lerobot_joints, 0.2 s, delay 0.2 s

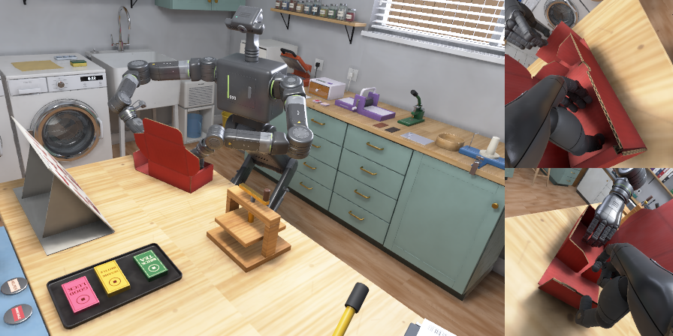R joints 86 53 -92 89 131 -57 -73, 483 -174 846, 1 20 -98, -2 98 20, 25, tips 15 20 105, 16 78 108, 7 44 74, -10 40 66, -21 39 60. L joints 72 36 -78 98 85 -55 -35, 468 41 798, 11 0 -99, -2 100 0, 52, tips 15 -14 124, 21 -82 125, 4 -80 125, -13 -81 121, -28 -83 109. Torso joints 231. Base. Camera 1472 887 1522, -77 -44 -46, -53 84 10
{"right_j1.pos": 85.9, "right_j2.pos": 53.2, "right_j3.pos": -92.0, "right_j4.pos": 88.6, "right_j5.pos": 130.7, "right_j6.pos": -57.2, "right_j7.pos": -73.2, "right_grip.pos": 26, "right_thumb_x.pos": 15.3, "right_thumb_y.pos": 20.3, "right_thumb_z.pos": 105.2, "right_index_x.pos": 15.9, "right_index_y.pos": 77.5, "right_index_z.pos": 107.5, "right_middle_x.pos": 6.5, "right_middle_y.pos": 43.8, "right_middle_z.pos": 74.0, "right_ring_x.pos": -10.2, "right_ring_y.pos": 40.1, "right_ring_z.pos": 66.1, "right_little_x.pos": -21.2, "right_little_y.pos": 39.2, "right_little_z.pos": 59.5, "left_j1.pos": 71.9, "left_j2.pos": 35.7, "left_j3.pos": -78.3, "left_j4.pos": 98.1, "left_j5.pos": 85.3, "left_j6.pos": -55.3, "left_j7.pos": -35.1, "left_grip.pos": 55, "left_thumb_x.pos": 15.1, "left_thumb_y.pos": -13.6, "left_thumb_z.pos": 124.1, "left_index_x.pos": 20.8, "left_index_y.pos": -81.8, "left_index_z.pos": 124.6, "left_middle_x.pos": 4.1, "left_middle_y.pos": -80.0, "left_middle_z.pos": 124.9, "left_ring_x.pos": -12.6, "left_ring_y.pos": -80.8, "left_ring_z.pos": 121.5, "left_little_x.pos": -27.6, "left_little_y.pos": -83.1, "left_little_z.pos": 109.1, "t1.pos": 231.0, "forward.pos": 0.0, "left.pos": 0.0, "turn_left.pos": 0.0}

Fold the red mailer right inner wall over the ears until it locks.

{"right_j1.pos": 80.8, "right_j2.pos": 56.4, "right_j3.pos": -88.8, "right_j4.pos": 82.8, "right_j5.pos": 134.3, "right_j6.pos": -62.2, "right_j7.pos": -83.0, "right_grip.pos": 31, "right_thumb_x.pos": 15.8, "right_thumb_y.pos": 15.7, "right_thumb_z.pos": 107.2, "right_index_x.pos": 15.8, "right_index_y.pos": 77.6, "right_index_z.pos": 107.5, "right_middle_x.pos": 6.6, "right_middle_y.pos": 43.8, "right_middle_z.pos": 74.5, "right_ring_x.pos": -10.2, "right_ring_y.pos": 39.9, "right_ring_z.pos": 66.7, "right_little_x.pos": -21.5, "right_little_y.pos": 39.2, "right_little_z.pos": 60.1, "left_j1.pos": 71.8, "left_j2.pos": 35.1, "left_j3.pos": -79.3, "left_j4.pos": 97.6, "left_j5.pos": 84.0, "left_j6.pos": -55.6, "left_j7.pos": -34.5, "left_grip.pos": 61, "left_thumb_x.pos": 15.2, "left_thumb_y.pos": -13.7, "left_thumb_z.pos": 124.2, "left_index_x.pos": 21.8, "left_index_y.pos": -92.9, "left_index_z.pos": 125.7, "left_middle_x.pos": 4.1, "left_middle_y.pos": -80.2, "left_middle_z.pos": 124.6, "left_ring_x.pos": -12.7, "left_ring_y.pos": -80.7, "left_ring_z.pos": 121.5, "left_little_x.pos": -27.6, "left_little_y.pos": -83.1, "left_little_z.pos": 109.1, "t1.pos": 230.4, "forward.pos": 0.0, "left.pos": 0.0, "turn_left.pos": 0.0}
